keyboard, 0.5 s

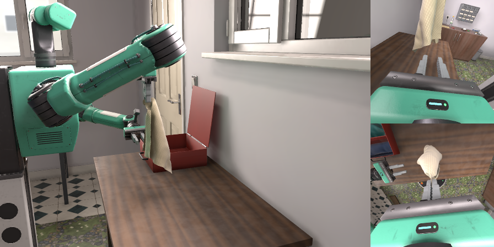R -151 205 1289, 0 100 0, 38 0 -93, 3. L -208 423 1446, 36 17 -92, -93 0 -36, 26. Base. Camera 618, 0 23 97, 100 2 0

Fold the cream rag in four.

R> a5 f1 s3 e17 x3 L> r6 s18 q3 x3
